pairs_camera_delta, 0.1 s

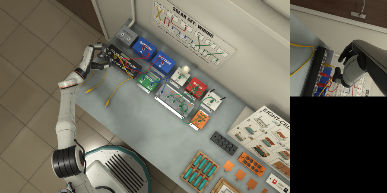R -181 -224 1357, 87 -20 44, -25 -97 6, 10, tips 24 44 154, 25 89 156, 9 61 105, -14 57 93, -30 55 84. Base. Camera 1404, 1 -16 -99

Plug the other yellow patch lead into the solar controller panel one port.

position x=-11 y=+7 z=-15 rotation rx=+0.0 ry=-8.1 rz=-3.2 grip=+1 thumb thumb_x=+0 thumb_y=+0 thumb_z=+0 index index_x=-1 index_y=+0 index_z=+0 middle middle_x=+0 middle_y=+0 middle_z=+0 ring ring_x=+0 ring_y=+0 ring_z=+0 little little_x=+0 little_y=+0 little_z=+0 | base forward=+0 left=+0 turn_left=+0.0
